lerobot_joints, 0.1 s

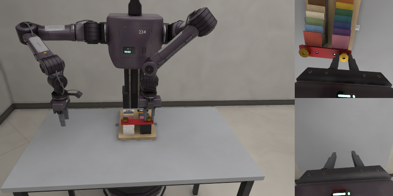R joints 107 82 -126 122 -73 -8 -142, 347 -353 972, 0 0 -100, 100 -1 0, 49. L joints 113 10 -134 124 -46 -2 -164, 315 61 953, 0 0 -100, -2 100 0, 27. Torso joints 836. Base. Camera 1225 -48 1553, -88 9 -47, 9 100 3
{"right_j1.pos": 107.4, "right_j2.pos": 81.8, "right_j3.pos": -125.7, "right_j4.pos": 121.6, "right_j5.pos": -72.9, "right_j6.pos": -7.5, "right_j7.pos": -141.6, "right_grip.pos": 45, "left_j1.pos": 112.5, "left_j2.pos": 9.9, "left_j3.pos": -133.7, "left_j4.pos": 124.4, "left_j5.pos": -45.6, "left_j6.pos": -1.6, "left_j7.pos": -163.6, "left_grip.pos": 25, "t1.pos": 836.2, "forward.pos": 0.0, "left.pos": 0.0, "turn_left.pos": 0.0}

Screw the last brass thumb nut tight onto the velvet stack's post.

{"right_j1.pos": 107.4, "right_j2.pos": 81.9, "right_j3.pos": -125.7, "right_j4.pos": 121.6, "right_j5.pos": -72.9, "right_j6.pos": -7.6, "right_j7.pos": -141.7, "right_grip.pos": 45, "left_j1.pos": 112.5, "left_j2.pos": 9.9, "left_j3.pos": -133.6, "left_j4.pos": 124.4, "left_j5.pos": -45.7, "left_j6.pos": -1.4, "left_j7.pos": -163.6, "left_grip.pos": 37, "t1.pos": 836.3, "forward.pos": 0.2, "left.pos": 0.0, "turn_left.pos": 0.0}
